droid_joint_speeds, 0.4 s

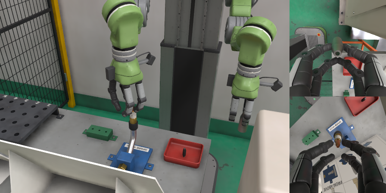R joints -17 12 66 33 123 144 84, 566 -51 189, 0 0 -100, 56 83 0, 17, tips 18 -16 146, 18 17 147, -18 16 146, -18 -15 146. L joints 8 -31 75 70 118 150 -69, 429 246 127, 0 0 -100, 100 0 0, 19, tips 18 16 145, 18 -19 145, -18 -4 145, -18 5 145. Torso joints 824. Base. Camera 1146 204 627, -80 -28 -54, -33 95 -1

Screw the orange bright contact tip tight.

[-0.07, 0.07, 0.17, -0.39, 0.19, -0.27, -1.80, 0.86, 0.000, 0.000, 0.000, 0.000, -0.002, -0.002, 0.000, 0.000, 0.000, 0.000, 0.000, 0.000, 0.00, 0.00, 0.00, 0.00, 0.00, 0.00, 0.00, 0.97, 0.000, 0.000, 0.000, 0.000, 0.000, 0.000, 0.000, 0.000, 0.000, 0.000, 0.000, 0.000, 0.000, 0.000, 0.000, 0.000]
